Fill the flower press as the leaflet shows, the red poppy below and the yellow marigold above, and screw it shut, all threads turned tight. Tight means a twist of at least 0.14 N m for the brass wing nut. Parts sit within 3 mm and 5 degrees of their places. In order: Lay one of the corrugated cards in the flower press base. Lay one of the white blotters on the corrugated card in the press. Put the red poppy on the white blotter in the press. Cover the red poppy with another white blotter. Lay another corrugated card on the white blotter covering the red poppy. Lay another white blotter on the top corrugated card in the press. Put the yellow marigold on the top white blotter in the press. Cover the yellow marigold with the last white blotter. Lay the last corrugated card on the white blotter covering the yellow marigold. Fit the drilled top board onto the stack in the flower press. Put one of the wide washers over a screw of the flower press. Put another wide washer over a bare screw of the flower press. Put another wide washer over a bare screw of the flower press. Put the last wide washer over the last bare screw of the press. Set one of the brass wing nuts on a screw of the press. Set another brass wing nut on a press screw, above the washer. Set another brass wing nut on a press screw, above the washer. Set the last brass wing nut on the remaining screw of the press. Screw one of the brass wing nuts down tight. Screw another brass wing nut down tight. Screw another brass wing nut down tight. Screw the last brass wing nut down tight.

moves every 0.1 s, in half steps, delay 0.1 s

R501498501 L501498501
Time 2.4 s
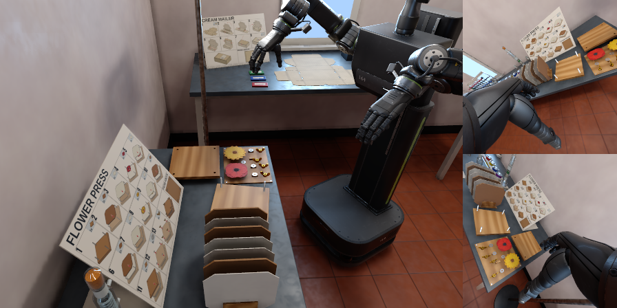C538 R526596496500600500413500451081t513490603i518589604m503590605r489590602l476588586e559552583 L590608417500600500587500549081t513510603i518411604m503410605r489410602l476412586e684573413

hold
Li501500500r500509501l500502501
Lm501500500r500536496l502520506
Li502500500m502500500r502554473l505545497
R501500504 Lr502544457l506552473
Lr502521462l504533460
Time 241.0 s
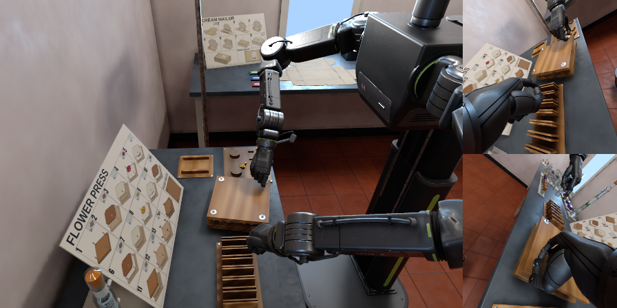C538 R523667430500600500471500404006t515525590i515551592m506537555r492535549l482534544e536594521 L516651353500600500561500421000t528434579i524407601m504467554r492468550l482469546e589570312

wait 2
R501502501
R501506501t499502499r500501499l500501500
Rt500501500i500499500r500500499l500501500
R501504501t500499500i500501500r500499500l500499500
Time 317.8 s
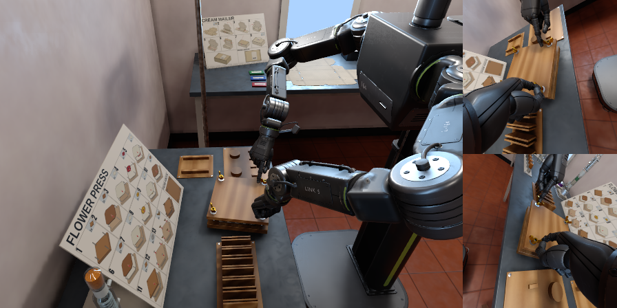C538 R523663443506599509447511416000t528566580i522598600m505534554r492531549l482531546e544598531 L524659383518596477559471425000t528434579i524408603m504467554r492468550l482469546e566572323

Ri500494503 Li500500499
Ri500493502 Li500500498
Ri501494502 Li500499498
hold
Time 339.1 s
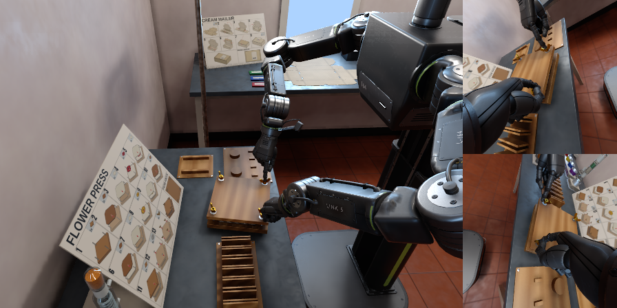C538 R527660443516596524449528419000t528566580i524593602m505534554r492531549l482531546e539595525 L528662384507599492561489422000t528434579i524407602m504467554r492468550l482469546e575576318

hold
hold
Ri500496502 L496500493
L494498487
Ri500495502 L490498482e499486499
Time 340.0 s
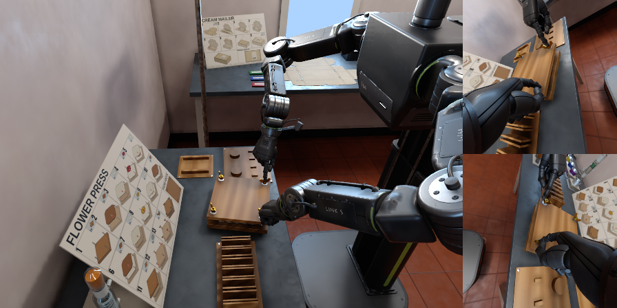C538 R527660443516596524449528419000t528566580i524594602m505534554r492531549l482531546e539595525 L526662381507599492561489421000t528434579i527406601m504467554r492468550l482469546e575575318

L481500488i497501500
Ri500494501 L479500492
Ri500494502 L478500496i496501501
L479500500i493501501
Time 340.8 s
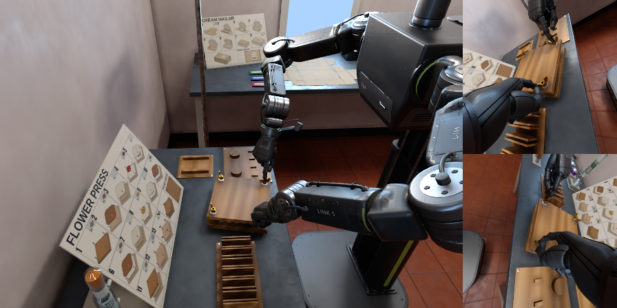C538 R527660443516596524449529419000t528566580i524593601m505534554r492531549l482531546e538595525 L521662380507599492561489421000t528434579i522411603m504467554r492468550l482469546e572574319

L492500518
Ri500494503 L495500518i500496498
L497500518
L502500520i501496498
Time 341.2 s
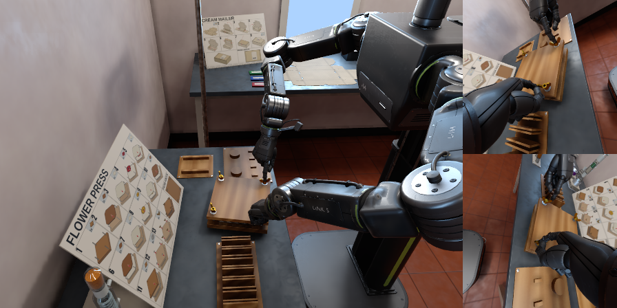C538 R527660443516596524449529419000t528566580i524592601m505534554r492531549l482531546e538595524 L520662382507599492561489422000t528434579i521410603m504467554r492468550l482469546e570574321

L504500520
L507500517i502496499
L510500515i502496499
L513500512i503496499
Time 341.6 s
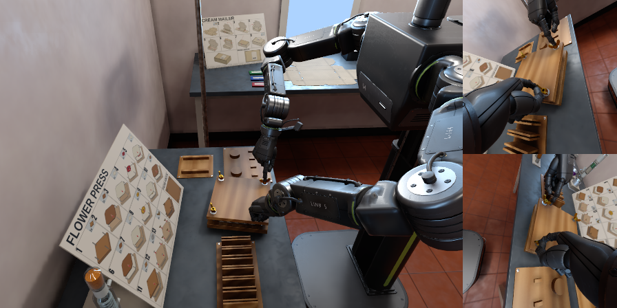C538 R527660443516596524449528419000t528566580i524592602m505534554r492531549l482531546e538595525 L520662385507599492561489422000t528434579i521408602m504467554r492468550l482469546e569575321

L516500510
L518500508i503497498
L520500504i504499499
L518500500
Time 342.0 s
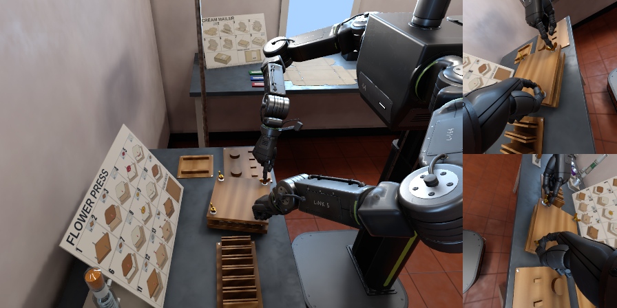C538 R527660443516596524449528419000t528566580i525592602m505534554r492531549l482531546e538595525 L523663386507599492561489422000t528434579i522405601m504467554r492468550l482469546e570576321

L519500497i504501500
L516500491i504502500
Ri499494503 L515500490
L512500487i503502501
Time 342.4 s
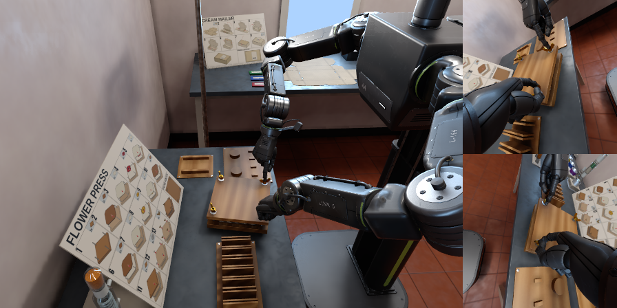C538 R527660443516596524449528419000t528566580i525593602m505534554r492531549l482531546e538595525 L525663385507599492561489422000t528434579i525404600m504467554r492468550l482469546e572576320

L510500484i502502501
Ri499496502 L505500482
Ri499494502 L503500482i500504502
Ri499495502 L497500481i499505502
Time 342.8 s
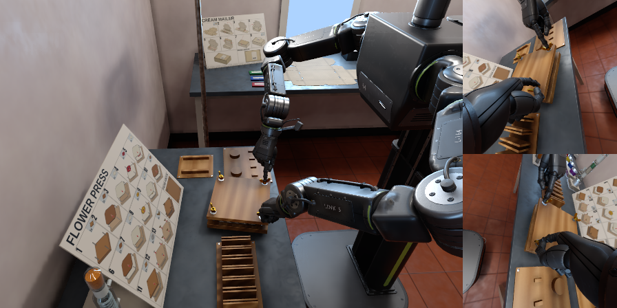C538 R527660443516596524449528419000t528566580i524593603m505534554r492531549l482531546e539595525 L527662383507599492561489422000t528434579i527402599m504467554r492468550l482469546e574576318

L493500483i498506503
L490500482i498507503
L485502484i498507503
Ri499493502 L482502486i497508503
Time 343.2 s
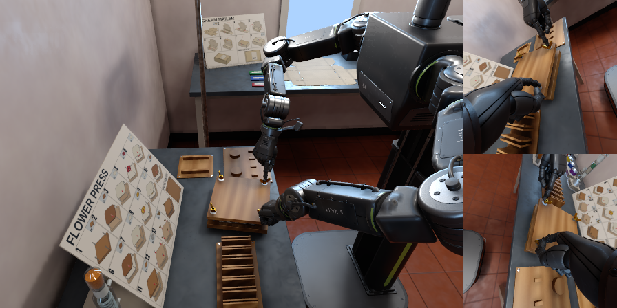C538 R527660443516596524449528419000t528566580i524593602m505534554r492531549l482531546e539595525 L526662381507599492561489421000t528434579i529404600m504467554r492468550l482469546e575575318

Ri500494501 L479502489i494508504e488492505
Ri500493502 L478502490i491508504e487492506
Ri500495501 L475502493i489508504
Ri500493502 L473504497i487508503
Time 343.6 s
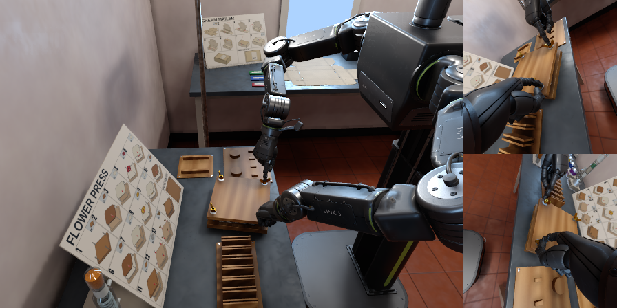C538 R527660443516596524449528419000t528566580i524594601m505534554r492531549l482531546e538595525 L524662380507599492560490420000t528434579i533409602m504467554r492468550l482469546e574574318

L474504501i488505502
Ri500492502 L480502507i494503501
L485500513i497501500
Ri500492502 L489500518i499498500
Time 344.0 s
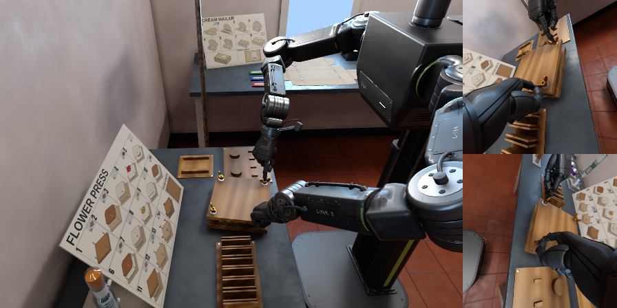C538 R527660442516596524449529419000t528566580i524592601m505534554r492531549l482531546e538595524 L521663380507599492561489421000t528434579i520418605m504467554r492468550l482469546e572574320

L492500518i499496499
Ri500493502 L496500520i501494498
L499500520i501493498
Ri500493503 L504500520i502493498
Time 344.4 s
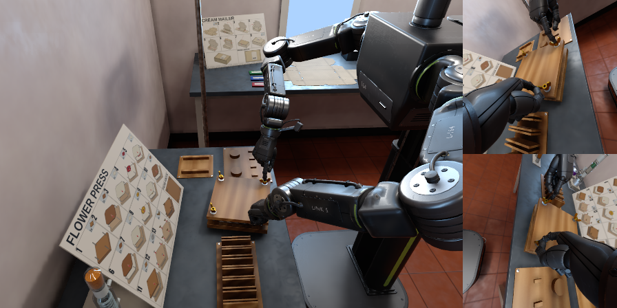C538 R527660442516596524449529419000t528566580i524592601m505534554r492531549l482531546e538595524 L520663382507599492561489422000t528434579i519416604m504467554r492468550l482469546e570574321

L509500519i503492498
L512500516i504492497
Ri499493503 L513500515i505492497
Ri499492503 L515498511i505494497
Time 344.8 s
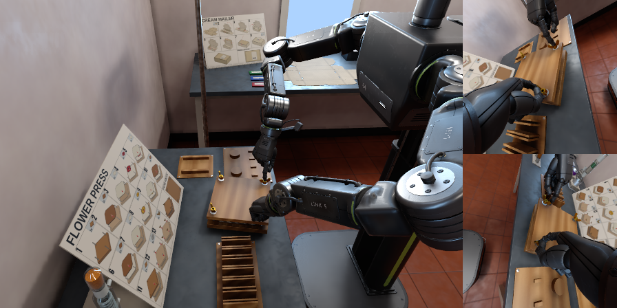C538 R527660442516596524449529419000t528566580i524592601m505534554r492531549l482531546e538595524 L521663385507599492561489422000t528434579i521409603m504467554r492468550l482469546e569575321

L516500510i504494497
Ri499492503 L518500505i504497498
L520500501i504498499
Ri499492504 L519500497i504498499
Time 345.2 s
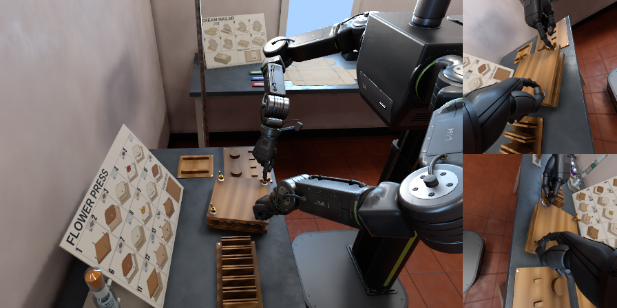C538 R527660442516596524449529419000t528566580i524592602m505534554r492531549l482531546e538595524 L523663386506599492561489422000t528434579i524403600m504467554r492468550l482469546e570576321

L519500494
Ri499493503 L515500490i503501500
Ri500494502 L513500488
L509500486i501504502
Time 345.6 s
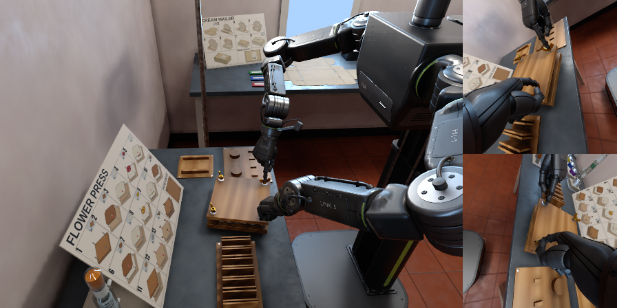C538 R527660443516596524449528419000t528566580i524592603m505534554r492531549l482531546e538595525 L526663385506599492561489422000t528434579i526401598m504467554r492468550l482469546e572576320

Ri499493502 L507500483i500505502
Li500506503
Ri499494502 Li499506503
Li498506503
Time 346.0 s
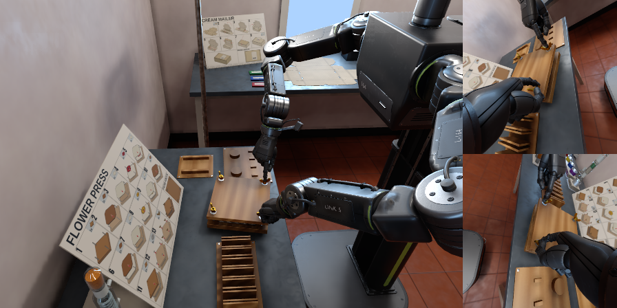C538 R527660443516596524449528419000t528566580i524593602m505534554r492531549l482531546e539595525 L527663383507599492561489422000t528434579i527402599m504467554r492468550l482469546e574576318

Li498507503
Li497508503
Ri499494502 Li497508503
Li497508503
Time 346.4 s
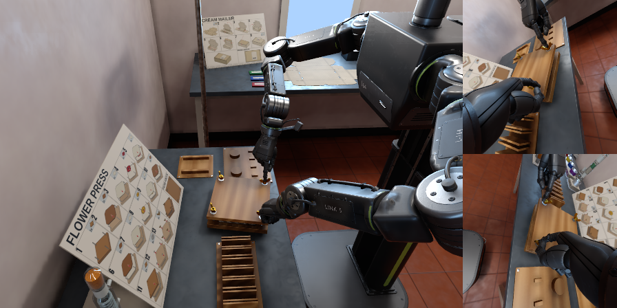C538 R527660443516596524449528419000t528566580i524593602m505534554r492531549l482531546e539595525 L527663383507599492561489422000t528434579i526406601m504467554r492468550l482469546e575576318

Li497508503
hold
Ri499494501
hold
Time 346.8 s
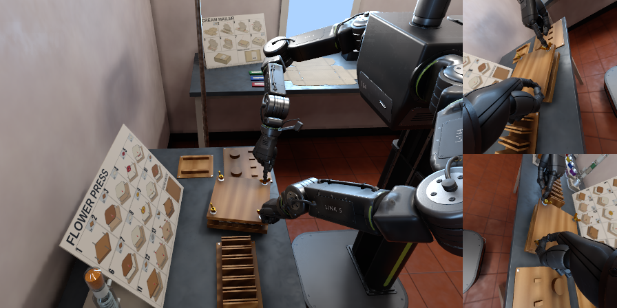C538 R527660443516596524449528419000t528566580i524593602m505534554r492531549l482531546e539595525 L527663383507599492561489421000t528434579i524410603m504467554r492468550l482469546e575576318

Ri499493502
Ri499492502 Li498503501
L499500499i498502501
L498502494
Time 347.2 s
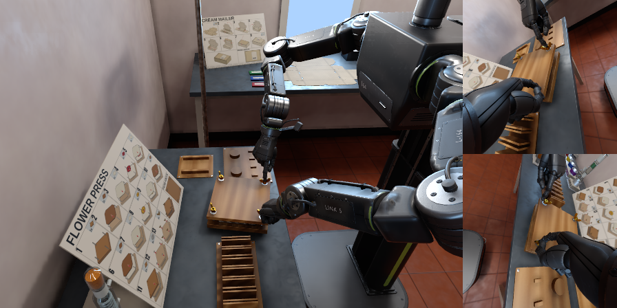C538 R527660443516596524449528419000t528566580i524593601m505534554r492531549l482531546e538595524 L527663383507599492561489421000t528434579i524411603m504467554r492468550l482469546e575576318

L496502490i498501501
Ri499492503 L495502486
L492502485
Ri499491504 L488500487i498501501
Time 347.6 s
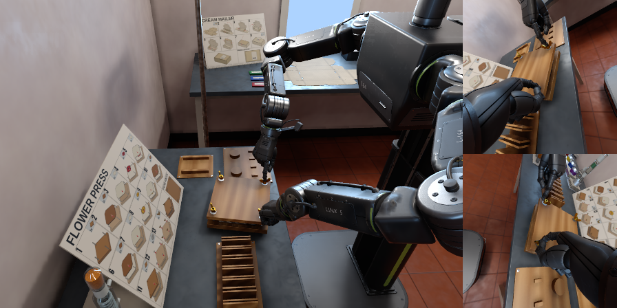C538 R527660443516596524449529419000t528566580i524592601m505534554r492531549l482531546e538595524 L527663381506599492561490421000t528434579i524409603m504467554r492468550l482469546e575575318

L487500488
L484500490
L481502493i497501500
Ri500492503 L479502497e487496506
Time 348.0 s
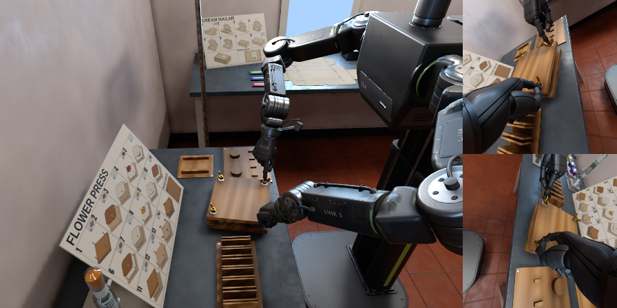C538 R527660443516596524449529419000t528566580i524592602m505534554r492531549l482531546e538595524 L525663380507599492561489421000t528434579i525410604m504467554r492468550l482469546e575575318

L479500500e481492509
L481500506i497499499
L482498510
L485500513i499498498
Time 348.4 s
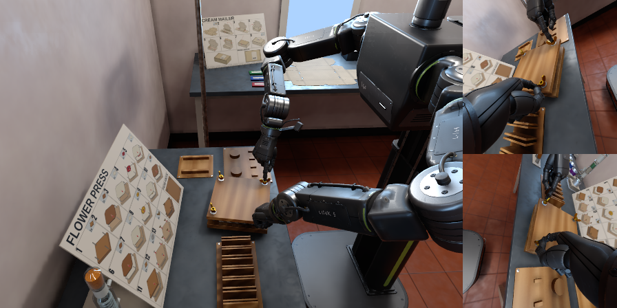C538 R527660443516596524449528419000t528566580i524592602m505534554r492531549l482531546e538595525 L522663380507599492561489421000t528434579i522413604m504467554r492468550l482469546e572574319

L486500515i500497498
L490500516i501495498
L495500518i501492497
L497500518i502492497
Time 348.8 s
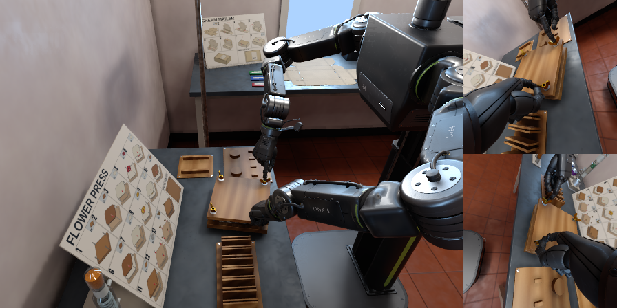C538 R527660443516596524449528419000t528566580i524592602m505534554r492531549l482531546e538595525 L520663382507599492561489421000t528434579i522413603m504467554r492468550l482469546e570574321

L502500520i502492497
L504500520i502493498
L509500519i502495498
L510500515
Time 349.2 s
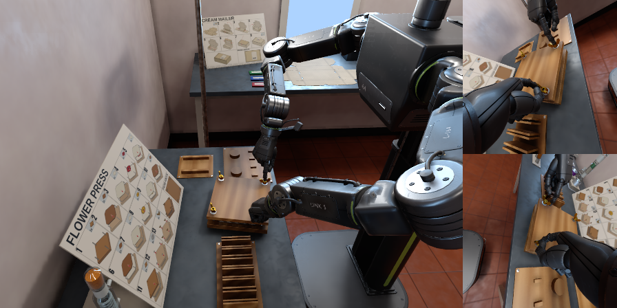C538 R527660442516596524449528419000t528566580i524592602m505534554r492531549l482531546e538595525 L520663384507599492561489422000t528434579i523406601m504467554r492468550l482469546e569575321

L513500512i503498499
L516500510
Ri499493503 L518500508
L518500503i503499500
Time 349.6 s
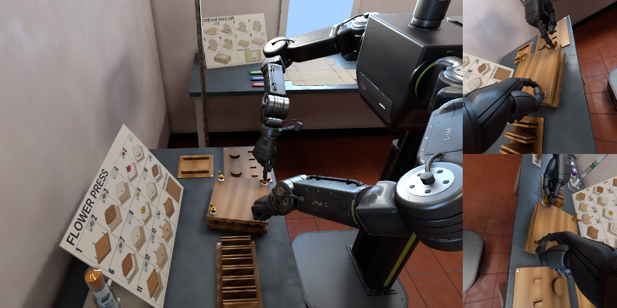C538 R527660443516596524449528419000t528566580i524592602m505534554r492531549l482531546e538595525 L522663386507599492561489422000t528434579i524404600m504467554r492468550l482469546e569576321

L518500500
Ri499492502 L519500497i502501501
Ri499491502 L517502493i502503501
L515502490
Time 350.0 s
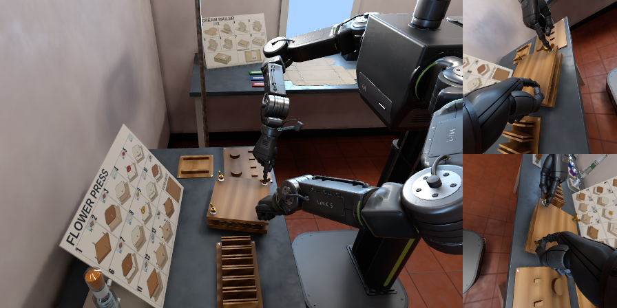C538 R527660443516596524449528419000t528566580i524592602m505534554r492531549l482531546e538595525 L525663386506599492561490422000t528434579i525402600m504467554r492468550l482469546e571576320

Ri499493502 L512502487i501504502
L508500485i501505502
L505500482i500506502
L503500482i499508503
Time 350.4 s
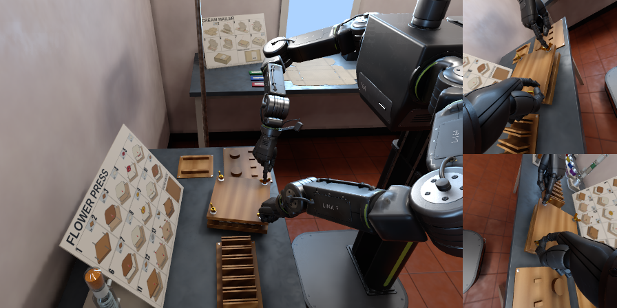C538 R527660443516596524449528419000t528566580i524592602m505534554r492531549l482531546e538595525 L527663384506599492561490422000t528434579i526403600m504467554r492468550l482469546e573576319

L498502483
L493500483
L490500482i498507503
L487500485
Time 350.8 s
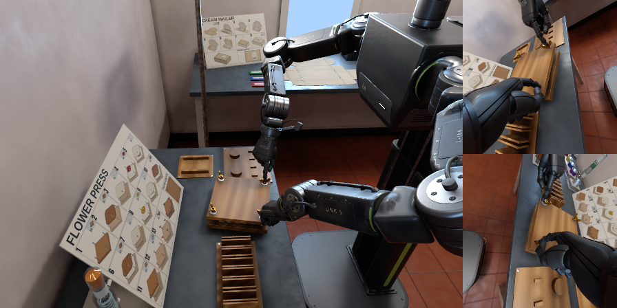C538 R527660443516596524449528419000t528566580i524593602m505534554r492531549l482531546e538595525 L527663381507599492561489421000t528434579i527407601m504467554r492468550l482469546e575575318

Ri500492503 L484500488i497506502
L482502492
L482502495i497502501
L480500499i497500500
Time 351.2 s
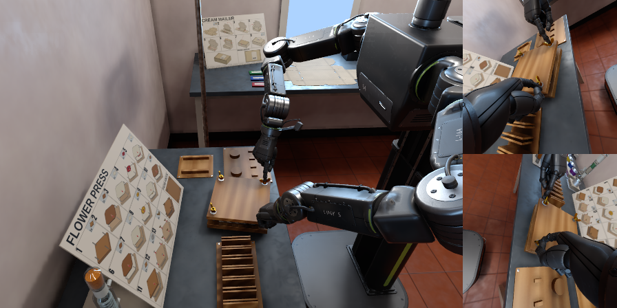C538 R527660443516596524449528419000t528566580i524593602m505534554r492531549l482531546e538595525 L525663379507599492561489421000t528434579i526413603m504467554r492468550l482469546e574574318

L480500502i496499500
L481500506i496497499
L484500509i497496499
L485500513i498495498
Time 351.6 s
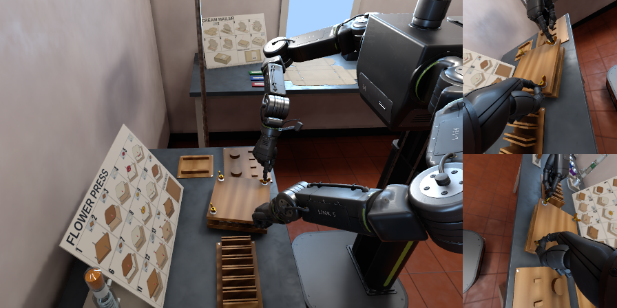C538 R527660443516596524449528419000t528566580i524592602m505534554r492531549l482531546e538595525 L522663380507599492561489421000t528434579i523413604m504467554r492468550l482469546e572574319

L486500515i499496499
L490500516i500496499
L495500518i501495498
L499500520i501495498
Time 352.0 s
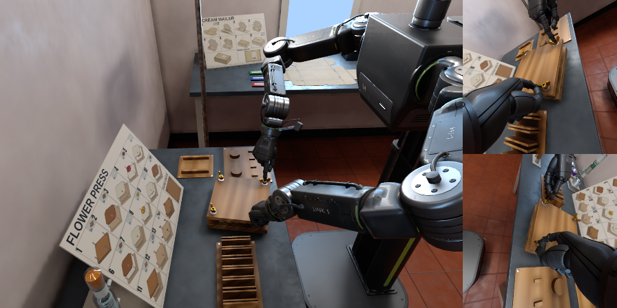C538 R527660443516596524449528419000t528566580i524592602m505534554r492531549l482531546e538595525 L520663382507599492561489421000t528434579i522412604m504467554r492468550l482469546e570575321

L502500520
L506500519i502493498
L510500518i502493497
L513500515i503493497
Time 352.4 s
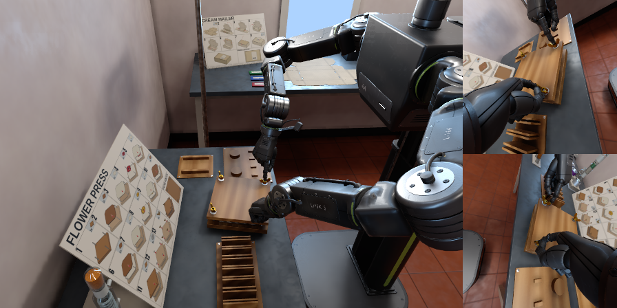C538 R527660443516596524449528419000t528566580i524592602m505534554r492531549l482531546e538595525 L520663384507599492561489422000t528434579i522409603m504467554r492468550l482469546e569575321

Ri499493502 L513500512
L516500510i503496498
L517502507i503498499
L518504503i504499500
